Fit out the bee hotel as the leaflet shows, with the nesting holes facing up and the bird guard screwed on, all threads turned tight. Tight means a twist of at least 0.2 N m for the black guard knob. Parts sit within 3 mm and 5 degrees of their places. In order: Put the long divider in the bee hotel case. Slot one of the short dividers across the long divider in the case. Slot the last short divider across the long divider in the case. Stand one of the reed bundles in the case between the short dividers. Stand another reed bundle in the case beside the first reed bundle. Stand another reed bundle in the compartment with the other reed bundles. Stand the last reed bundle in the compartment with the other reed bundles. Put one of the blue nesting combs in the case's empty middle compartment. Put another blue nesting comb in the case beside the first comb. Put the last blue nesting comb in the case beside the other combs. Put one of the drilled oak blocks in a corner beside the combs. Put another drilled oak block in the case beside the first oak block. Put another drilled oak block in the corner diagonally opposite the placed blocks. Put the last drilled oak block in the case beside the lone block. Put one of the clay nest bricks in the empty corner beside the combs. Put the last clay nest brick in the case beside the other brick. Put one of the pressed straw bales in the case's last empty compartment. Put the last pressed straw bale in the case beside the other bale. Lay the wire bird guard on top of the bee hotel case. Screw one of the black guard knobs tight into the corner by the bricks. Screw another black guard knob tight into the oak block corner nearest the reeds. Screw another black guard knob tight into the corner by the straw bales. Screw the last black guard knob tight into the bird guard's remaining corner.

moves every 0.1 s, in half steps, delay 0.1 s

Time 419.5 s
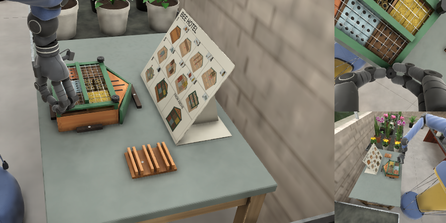C537 R428665471504600496576495435010t500481658i515514659m485513660e407529379

R496498501502590498500t500509496i500491495m500493497
R496498501500594498500m500494497e507496505
R496498501500594500500t500508496
R497498503500594500500i500492496m500494498
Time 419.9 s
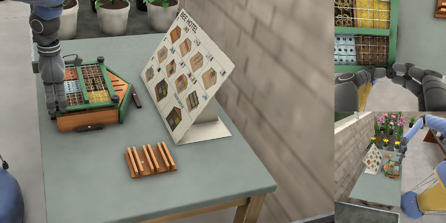C537 R428665471503600495522495403011t500481658i515515660m485513660e409529380

R494498501500592498500
R494498501500594498500
R495498503500596498500
R495498503500596498500e497498497
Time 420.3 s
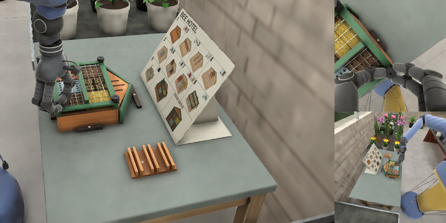C537 R428665471500600495453496412011t500480658i515515660m485513660e409530381

R495498503500598500500
R495498503500598500500m500495498
R495498503500598498500t500508497
R495498503500600498500
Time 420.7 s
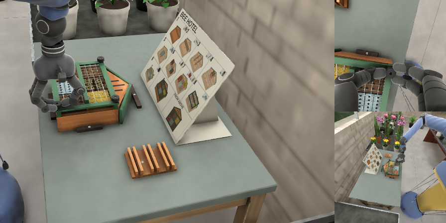C537 R428665471497600497406496465011t500480658i515515660m485513660e408530380

R497498503500600498500e490498492
R497498503500600498500
R497498505500598498500
R497498505500596500500
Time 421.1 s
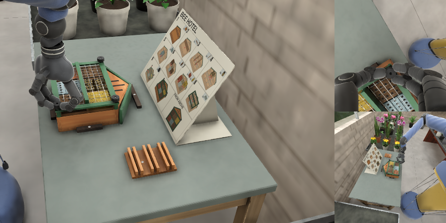C537 R428665471497600500408498539011t500480659i515514660m485513660e406530378

R497498505502596500500
R497498505502596498500e488496492
R497498503500598498500
R497498505500598498500
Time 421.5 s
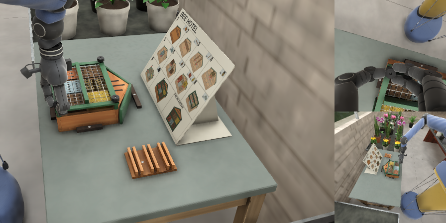C537 R428665471499600502457497590011t500480659i515514660m485513660e403530376

R497500505500596500500
R498500502502594500500
R498498502500594498500
R497498503500592498500
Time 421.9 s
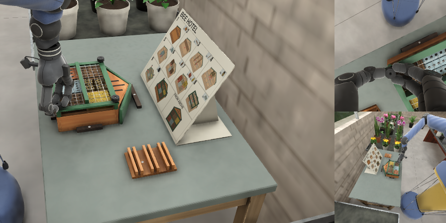C537 R428665471501600503527497596011t500480659i515514660m485513660e402530375

R498500502502592498500
R498500502502594500500e500496500
R497498503500596500500
R497498503500594498500
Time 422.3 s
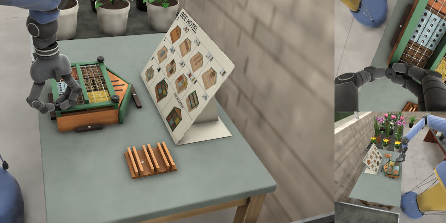C537 R428665471504600502583496556011t500480659i515514660m485513660e402530375

R497500503500592498500
R498498502500584498500
R498498502500552500500
hold
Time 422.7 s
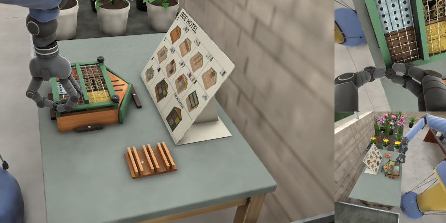C537 R428665471505600499600495492011t500480659i515514660m485513660e404531377

hold
hold
R498498500500496498500t500505498i500496498m500498499
R498496500500488498500t500500499i500499500m500499500
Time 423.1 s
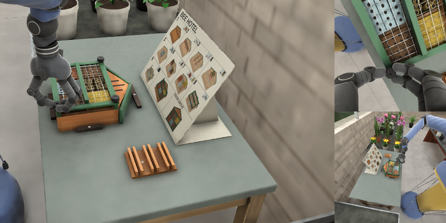C537 R428665471504600499599495484011t500480659i515514660m485513660e404531377

R498496502500472500500t500498500i500501500m500501500
R498498502500454500500t500497500i500502500m500503500
R498498502500432502500t500497500i500504500m500505500
R498496502500414502500t500494500i500509500m500511500e493492495
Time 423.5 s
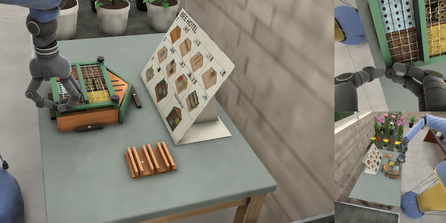C537 R428665471505600500599495510016t500477659i515516660m485515660e403531376

R498496500500408502500m500511500
R498496502500408500500t500497500i500505500m500507500
R496498501498406500500t500502500m500502500
R496498501498406500500m500499500
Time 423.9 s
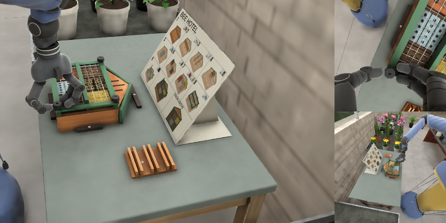C537 R429665471503600502570497571030t500472659i515524660m485525660e402530376

R498496502498408502500
R498496502500408502500
R497498503500406500500e503494503
R496498501498404500500
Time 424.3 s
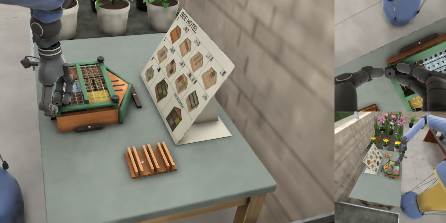C537 R428665471500600502508498600027t500475659i515524660m485524660e402530376

R498496502498402500500
R497498503498402500500
R498496502500402500500
R498496500500404500500
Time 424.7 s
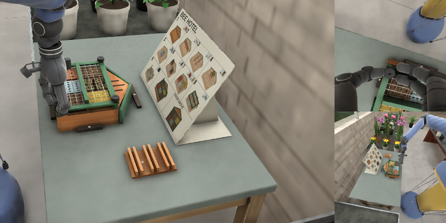C537 R428665472499600501439499579027t500475659i515524660m485524660e404530377

R496496501498404500500
R497498503498404500500e509496504
R498498502500402500500
R498496502500402500500
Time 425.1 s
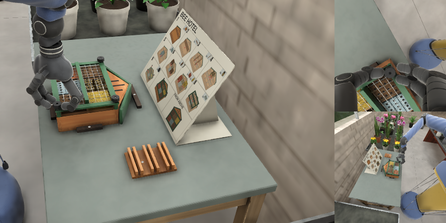C537 R428665472499600499402499519027t500475659i515524660m485524660e406530378

R496496501500404500500
R496496501500404500500
R496498501500404500500e500496498
R496498501500402500500
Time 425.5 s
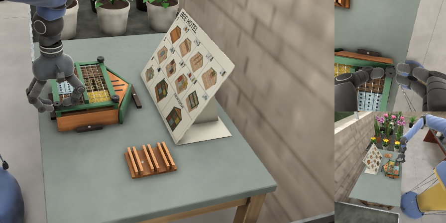C537 R428665472499600498414499449027t500475659i515524660m485524660e406530379

R498496502500406500500
R496496501500406500500
R496496501500406500500
R496498501500408500500e494496493
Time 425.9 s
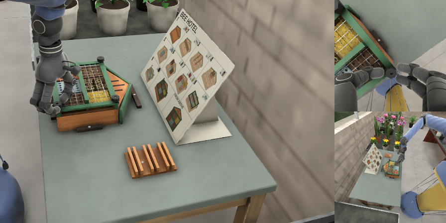C537 R428665472501600498469498405027t500475659i515524660m485524660e407530379

R496498501500408500500
R496496501500406502500
R496496501500406502500
R496498501502408502500e493494495
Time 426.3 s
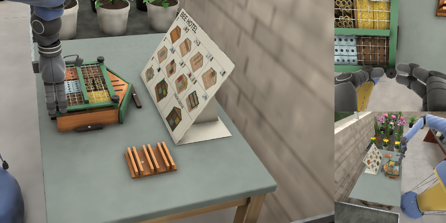C537 R428665472501600498538498407027t500475659i515524660m485524660e406530379

R496498501502408502500
R498496502500416500500
R496496501500450500500
R498496502500482500500
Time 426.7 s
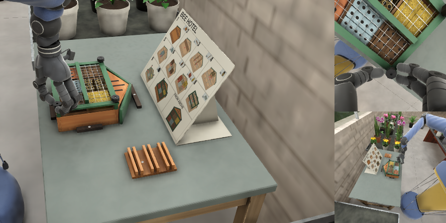C537 R428665472501600499585499447027t500475659i515524660m485524660e406529378

hold
hold
R496498501500504500500t500505500i500495500m500495500
R496500501500506500500
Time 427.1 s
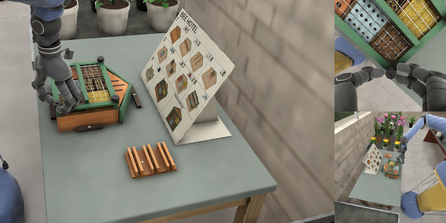C537 R428665472501600499587499450027t500475659i515524660m485524660e406529378

R498498500500514500500i500495500m500495500
R498498500500528500500t500503500i500495500m500495500
R498498500500556498500t500501499i500498499m500498499
R498498502500582498500t500506496i500494497m500494497
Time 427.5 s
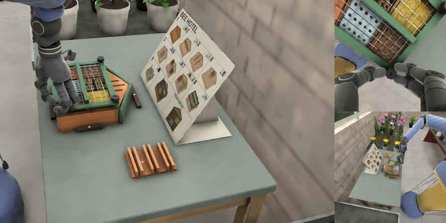C537 R428665472501600499577499436017t500479659i515518660m485519661e406529378

R498496502500594498500t500512492i500491494m500490494
R498496502500596498500i500491495e499496496
R498496500502594500500t500513493i500490495m500489495
R498494500502596500500t500512494i500491496m500491496
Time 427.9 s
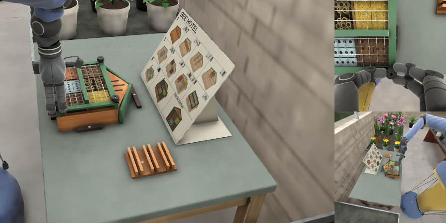C537 R428665472501600499518499402012t500482657i515515658m485516659e406529379

R498494500500596498500t500511495i500491497
R498494500500596498500t500510495i500492497m500492497
R496494501500596498500t500509495i500493497m500493497e497496495
R496496499500596500500t500508496i500493497m500493497
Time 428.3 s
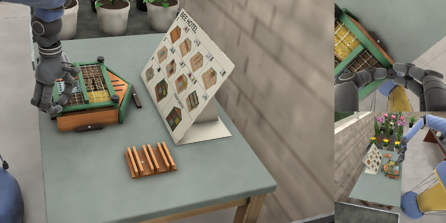C537 R429665472501600499449500414012t500481658i515515659m485516659e406530378

R496496501500598500500i500494497m500494497
R494496501500596498500t500507497m500494498
R494496501500596498500i500495498m500495498
R494496501500596498500e497498497
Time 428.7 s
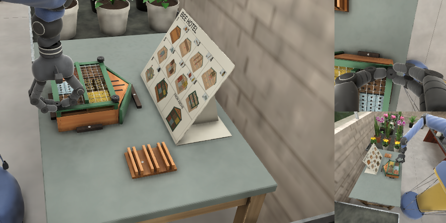C537 R429665471501600499404501470012t500481658i515515659m485516660e406530378

R494496501500596498500t500507496
R494496501500596498500
R494496501500596498500i500496498m500496498
R495496503502596498500t500507496
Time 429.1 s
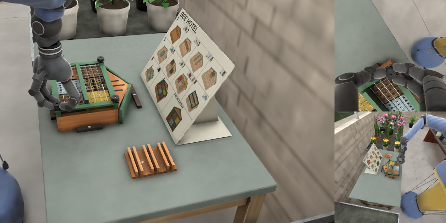C537 R429665471501600498409502541013t500480658i515515660m485516660e405530378

R495496503502594498500e495498497
R495496503500596500500
R495496503500596500500
R495496503500596498500
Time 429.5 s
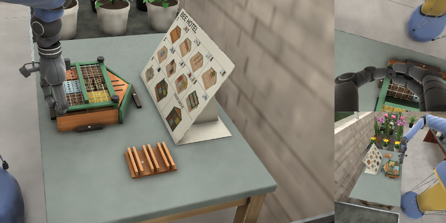C537 R428665471501600499459501591013t500480658i515515659m485516660e405530378

R495496503500594498500e500496500
R497496505500596498500
R497496505500596498500
R497496505500596500500
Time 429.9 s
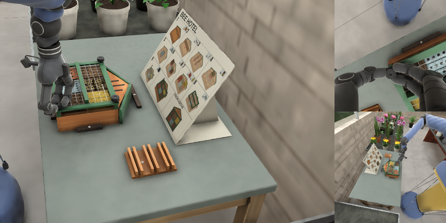C537 R428665471501600498529501596013t500480658i515515659m485516660e405530378

R497494505502596500500
R497496505500596498500
R497496505500596498500
R499494504500596498500e500494498
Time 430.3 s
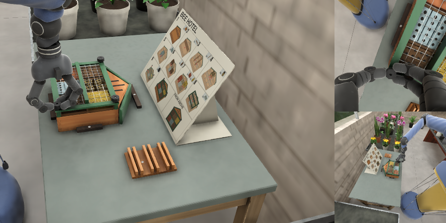C537 R428665471501600499585500553013t500480658i515515659m485516660e405531378

R499494504500596498500
R499496504500594498500
R498496502500564500500
R498494502500526500500
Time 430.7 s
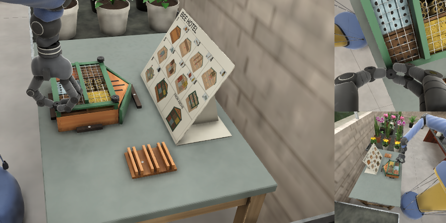C537 R428665471501600499599499487013t500481658i515515659m485516660e405530378

hold
hold
R498494502500496500500t500506497
R498492502500488500500t500503498i500499499m500498499
